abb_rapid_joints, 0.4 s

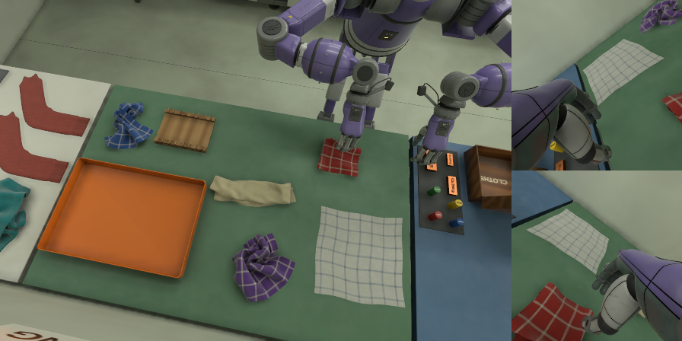R joints 108 47 -81 126 49 -86 76, 496 -112 152, 1 0 -100, 100 1 1, 44, tips 15 17 124, 21 76 125, 4 76 125, -12 76 122. L joints 119 47 -93 126 52 -82 83, 494 108 153, 0 0 -100, -100 0 0, 44, tips 15 -18 124, 21 -76 125, 4 -76 125, -13 -77 121. Torso joints 398. Base. Camera 994 -334 971, -37 -5 -93, -19 98 2
T_ROB_R: MoveAbsJ [108.1,47.5,-80.6,126.0,48.5,-86.4,76.5], vmax, fine, tool0;
T_ROB_R: g_MoveTo 43.7;
T_ROB_R: Set_thumb [14.7,17.5,124.4];
T_ROB_R: Set_index [21.4,76.1,125.5];
T_ROB_R: Set_middle [4.1,76.3,125.4];
T_ROB_R: Set_ring [-12.1,76.5,121.9];
T_ROB_L: MoveAbsJ [118.8,47.0,-92.5,126.0,51.7,-81.7,82.6], vmax, fine, tool0;
T_ROB_L: g_MoveTo 43.6;
T_ROB_L: Set_thumb [14.8,-17.8,124.4];
T_ROB_L: Set_index [21.0,-76.3,125.3];
T_ROB_L: Set_middle [3.9,-76.4,125.4];
T_ROB_L: Set_ring [-12.7,-76.9,121.4];
Set_torso [398.0];
Set_base [0.0,0.0,0.0];

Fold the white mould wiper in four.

T_ROB_R: MoveAbsJ [108.1,47.5,-80.6,125.6,48.6,-86.0,76.2], vmax, fine, tool0;
T_ROB_R: Set_thumb [14.8,17.2,124.4];
T_ROB_R: Set_index [21.4,76.2,125.5];
T_ROB_R: Set_middle [4.2,76.7,125.4];
T_ROB_R: Set_ring [-12.1,75.8,121.9];
T_ROB_L: MoveAbsJ [118.9,46.5,-92.6,125.4,51.8,-81.9,82.3], vmax, fine, tool0;
T_ROB_L: g_MoveTo 43.7;
T_ROB_L: Set_thumb [14.9,-18.2,124.5];
T_ROB_L: Set_index [21.0,-76.5,125.2];
T_ROB_L: Set_middle [3.9,-76.7,125.3];
T_ROB_L: Set_ring [-12.6,-76.7,121.4];
Set_base [56.4,-4.0,-0.1];
